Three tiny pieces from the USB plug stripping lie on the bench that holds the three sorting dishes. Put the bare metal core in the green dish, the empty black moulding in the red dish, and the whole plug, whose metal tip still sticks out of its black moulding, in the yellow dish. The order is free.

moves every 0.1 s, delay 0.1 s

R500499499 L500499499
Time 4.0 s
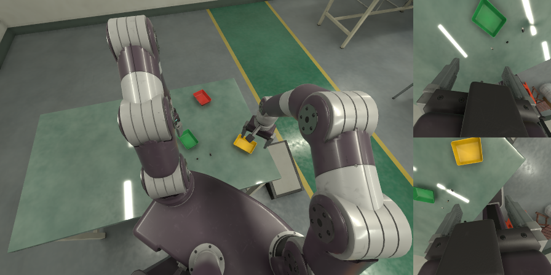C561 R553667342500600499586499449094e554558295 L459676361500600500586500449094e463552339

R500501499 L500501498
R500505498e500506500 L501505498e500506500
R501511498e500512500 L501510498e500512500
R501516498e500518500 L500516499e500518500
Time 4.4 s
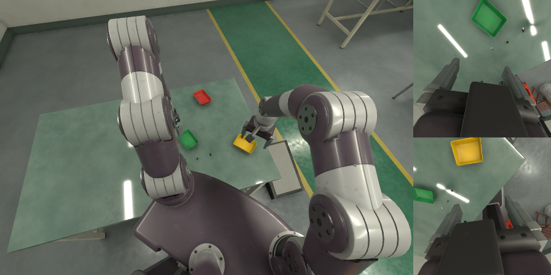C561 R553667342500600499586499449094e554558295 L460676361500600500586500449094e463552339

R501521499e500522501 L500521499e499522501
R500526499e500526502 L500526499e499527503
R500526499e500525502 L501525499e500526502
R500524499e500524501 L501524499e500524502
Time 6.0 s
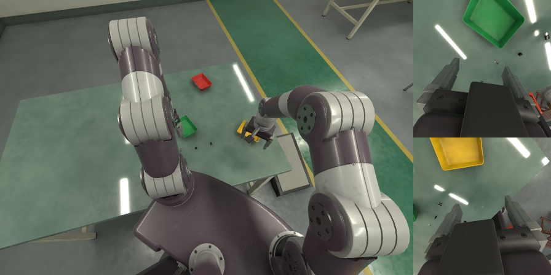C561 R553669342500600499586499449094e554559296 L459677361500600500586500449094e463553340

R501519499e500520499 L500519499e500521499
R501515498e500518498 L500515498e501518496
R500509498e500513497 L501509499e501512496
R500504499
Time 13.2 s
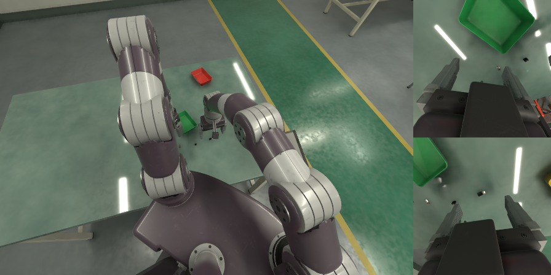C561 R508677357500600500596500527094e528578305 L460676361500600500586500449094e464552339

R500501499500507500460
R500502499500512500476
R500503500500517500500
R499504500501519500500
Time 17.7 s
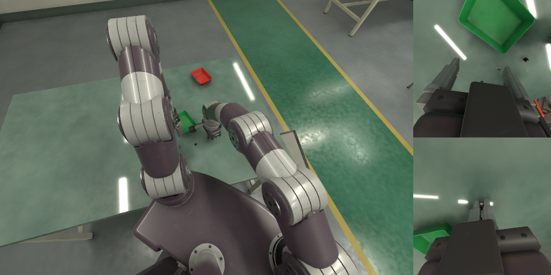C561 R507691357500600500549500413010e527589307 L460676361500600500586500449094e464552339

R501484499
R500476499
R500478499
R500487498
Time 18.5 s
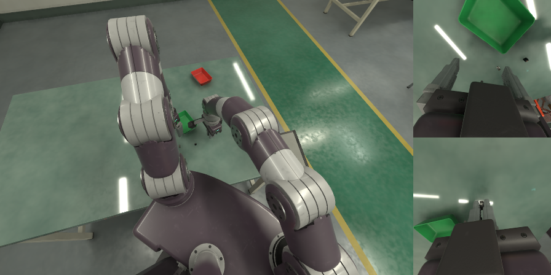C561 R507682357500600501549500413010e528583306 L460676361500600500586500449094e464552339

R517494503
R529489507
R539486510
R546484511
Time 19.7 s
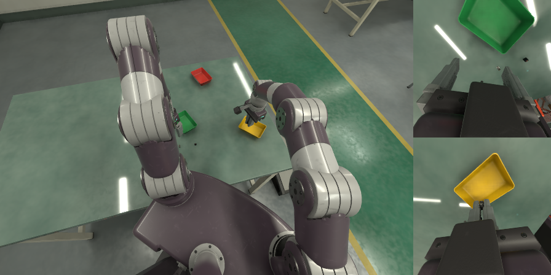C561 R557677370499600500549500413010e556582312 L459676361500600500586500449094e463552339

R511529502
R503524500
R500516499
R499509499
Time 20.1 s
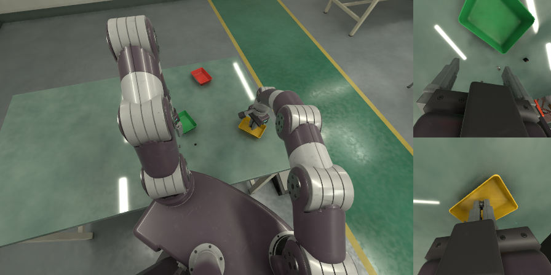C561 R560687371500600500549500413010e558590314 L459676361500600500586500449094e463552339

R500506498
R500504499
R500501499500500500509
hold
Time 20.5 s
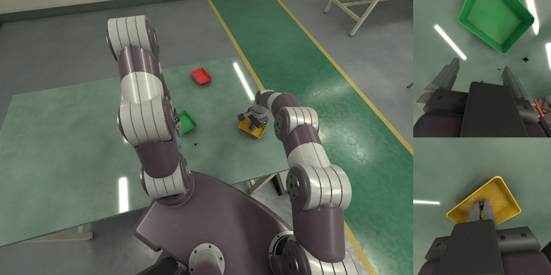C561 R559690371500600500549500413019e557592314 L459676361500600500586500449094e463552339

R500499499
hold
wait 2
R500492499 L501497498500497500460
R500484498 L502494496500494500460
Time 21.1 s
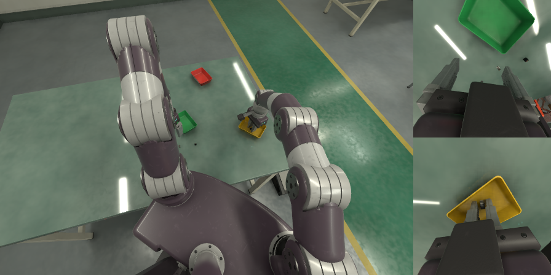C561 R559689371500600500549500413019e557591314 L459676361500600500587500450092e463552338

R501471498 L505493491500490500460
R501462496 L509494487500486500469
R500456493 L511497485500483500500
R500457488500500500540 L511499484500482500500
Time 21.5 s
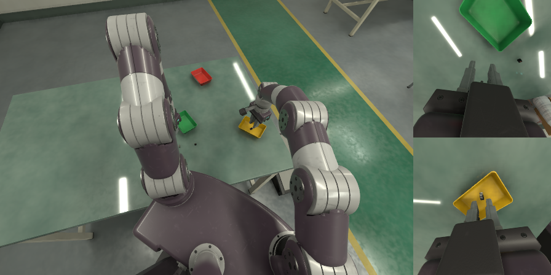C561 R559675370500600500549500413019e557580311 L462674357500600500595500467030e465549336

R500463484500500500540 L510503484500482500500
R500471484499500500536 L509507486500483500500
R500480487 L508511488500483500500
R500488491 L507514490500482500500
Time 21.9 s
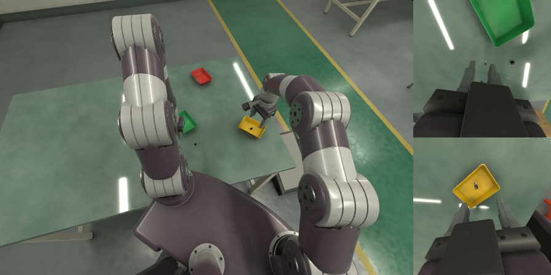C561 R559663365500600500550500413060e557568306 L466677352500600500600500492030e467551337

R500494495e500495498 L505516492500482500500e502514506
Re500498500 L504516494501483500500e501515508
L503514495501486500500e500514512
Re500500502 L502513496500490500500e499512516
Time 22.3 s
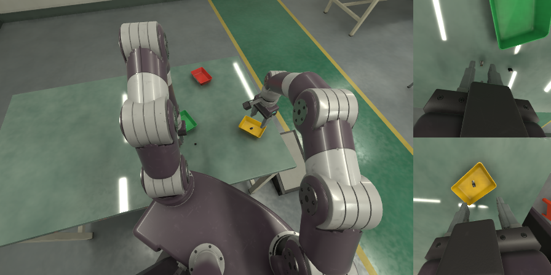C561 R559661364500600500549500413060e557566305 L468683349500600500599500517030e468556341

L502512497500494500500e499512513
L502510497e500511508
L501505498e500506504
R501499498 Le500503502
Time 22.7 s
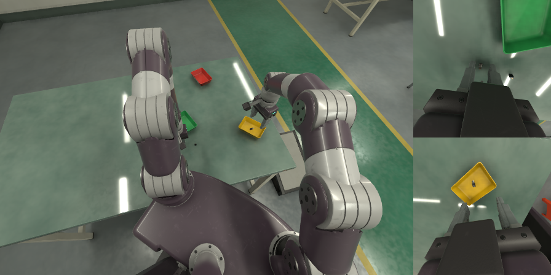C561 R559662364500600500549500413060e557567305 L468688348500600500598500522030e468561345

L500499499
hold
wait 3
L501498498
hold
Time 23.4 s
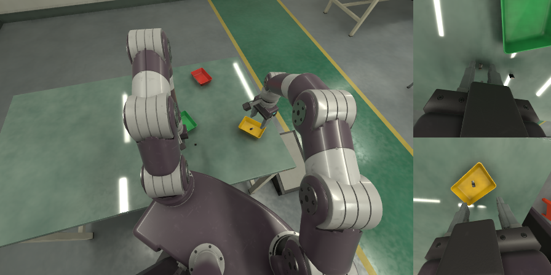C561 R559662364500600500549500413060e557567305 L468689348500600500598500522030e468561345

hold
L500499499
hold
L499500499500499500500
L499502500500498500500
L498504500500497500500
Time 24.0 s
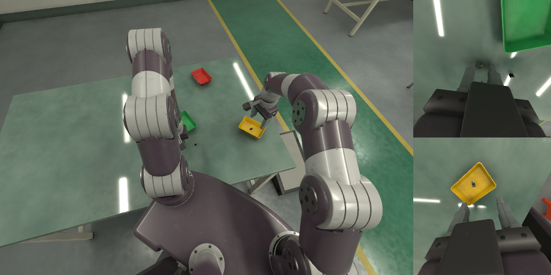C561 R559662364500600500549500413060e557567305 L468689348500600500597500523030e468561345

L498505500500497500500
L499505499500497500500
L500505499
L500505499
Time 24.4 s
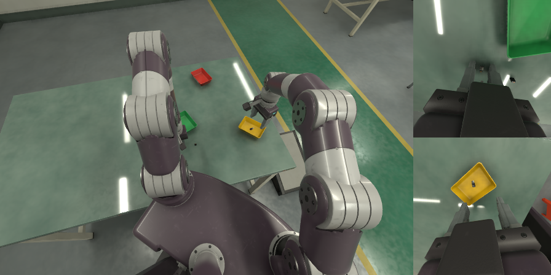C561 R559662364500600500549500413060e557567305 L467691348500600500596500527030e467564346

L500504499
L500499499
hold
hold
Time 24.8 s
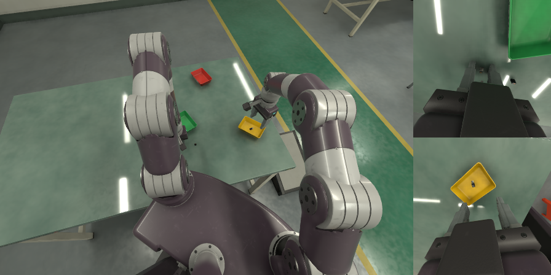C561 R559662364500600500549500413060e557567305 L467691349500600500596500527030e467564347

hold
hold
hold
L500499499500500500476
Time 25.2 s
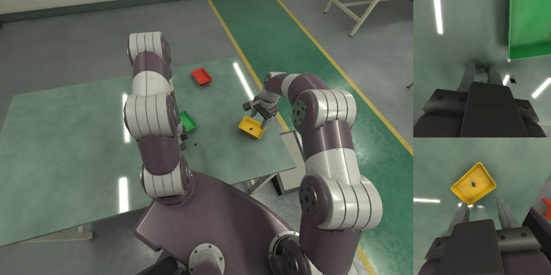C561 R559662364500600500549500413060e557567305 L467691348500600500596500527030e467564346

hold
hold
hold
L500497499
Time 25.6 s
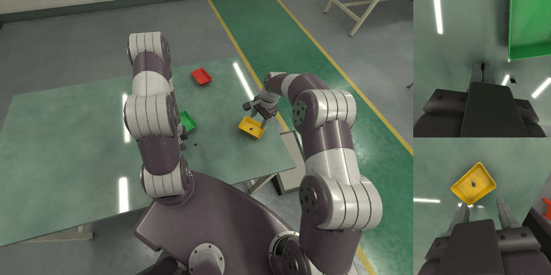C561 R559662364500600500549500413060e557567305 L467691348500600500596500527008e467564346

L500492499501500500497
L501485499
L501478498500500500500
L500477498
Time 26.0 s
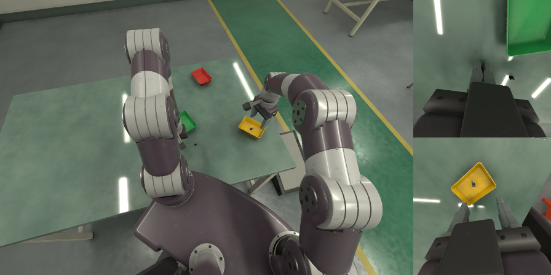C561 R559662364500600500549500413060e557567305 L467686348500600500596500527007e467559343

L500486498
L500495499
hold
hold
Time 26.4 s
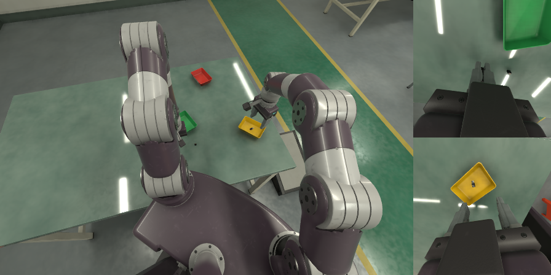C561 R559662364500600500549500413060e557567305 L467683348500600500596500527007e467555341

L501491502
L502483506
L504479519
L506480534
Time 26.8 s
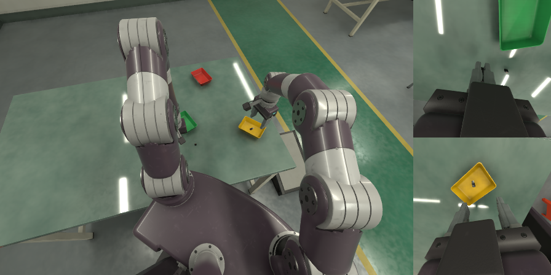C561 R559662364500600500549500413060e557567305 L468677352500600500596500527007e469551338

L508486546
L509495550
L509507549
L508516543
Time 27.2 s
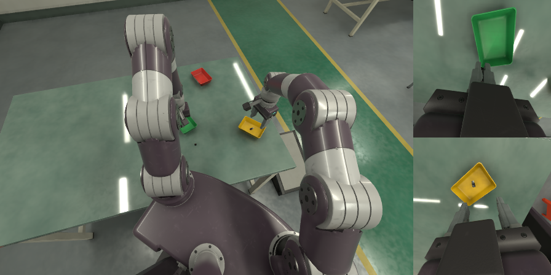C561 R559662364500600500549500413060e557567305 L471675372500600499596500527007e472554343

L505525527
L502529511
L500525501
L500517498
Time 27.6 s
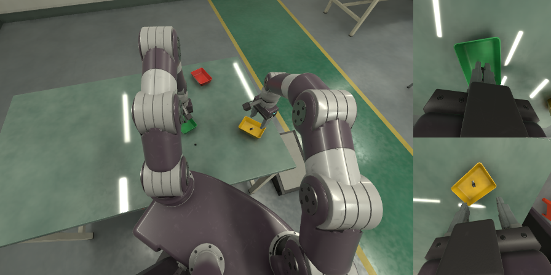C561 R559662363500600500549500413060e557567305 L473686379500600499596500527007e473565351

L500510498
L500506499
L500504499
L500501499500500500509
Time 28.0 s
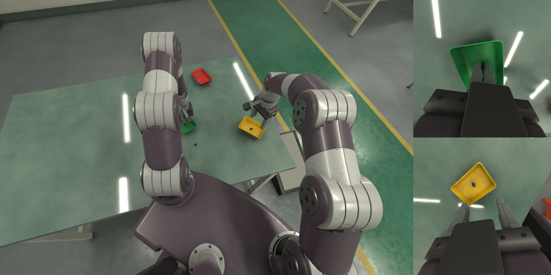C561 R559662363500600500549500413060e557567305 L473690379500600500596500527007e473568353

hold
hold
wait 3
L501490499
L501480497
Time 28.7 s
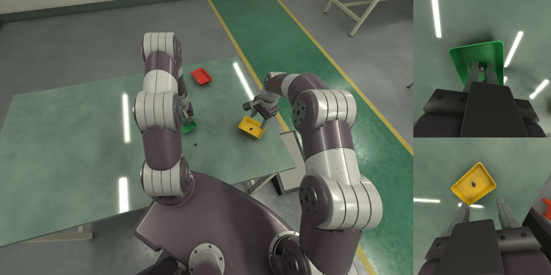C561 R559662363500600500549500413060e557567305 L473690379500600499596500527016e473567352

L504466491501499500500
L508460482500498500500
L516469468500497500500
L523485456500497500514
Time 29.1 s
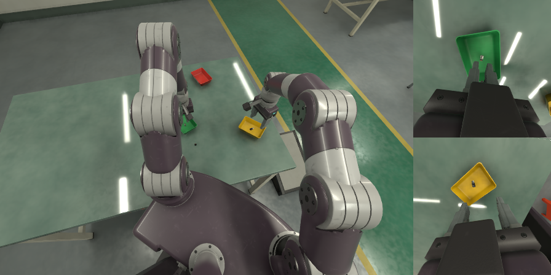C561 R559662363500600500549500413060e557567305 L475676375500600501596500528016e475554343

L526501451499497500500
L524511453499497500500e519500496
L519521462e518512507
L514527473500499500500
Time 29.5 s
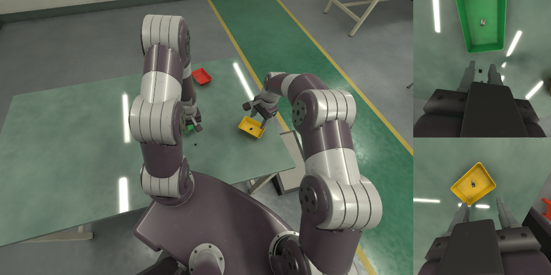C561 R559663364500600500549500413060e557567306 L484678356500600501595500533030e482554340

L508525483
L504516490500499500500
L502507495
hold
